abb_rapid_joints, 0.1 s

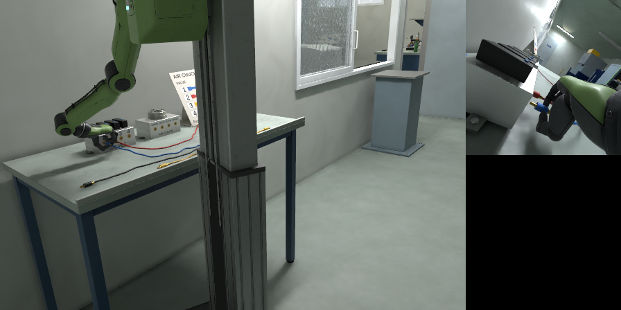R joints 4 34 47 -105 146, 158 -554 894, -36 -19 -91, -89 -24 40, 4, tips 17 33 106, 19 58 107, 6 45 63, -10 43 56. Torso joints 932. Base. Camera 339 1007 1343, -40 -86 -32, -90 43 -4
MoveAbsJ [3.5,33.8,47.4,-105.4,145.8], vmax, fine, tool0;
g_MoveTo 3.8;
Set_thumb [16.8,32.9,106.2];
Set_index [18.6,58.4,107.0];
Set_middle [6.3,45.1,62.8];
Set_ring [-10.0,43.3,55.7];
Set_torso [932.0];
Set_base [0.0,0.0,0.0];

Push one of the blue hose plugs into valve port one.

MoveAbsJ [4.3,34.2,46.0,-104.3,145.2], vmax, fine, tool0;
g_MoveTo 1.3;
Set_thumb [17.7,34.0,105.2];
Set_index [19.3,54.6,105.1];
Set_middle [6.3,44.3,63.3];
Set_ring [-9.9,43.4,55.7];
Set_base [-0.1,0.0,0.0];
